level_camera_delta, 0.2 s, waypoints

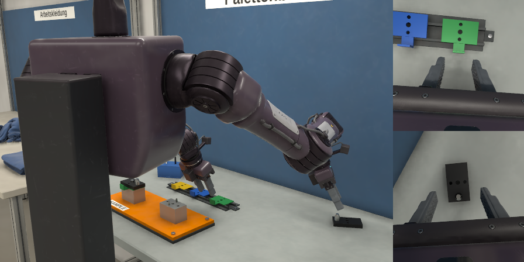R 417 528 1238, 44 89 -10, -22 0 -98, 70. L 18 531 1366, 33 89 30, 68 0 -74, 44. Base. Camera 605, -1 23 97, 100 3 0

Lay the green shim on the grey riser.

R501499500 L520552520500501499500 B500500501
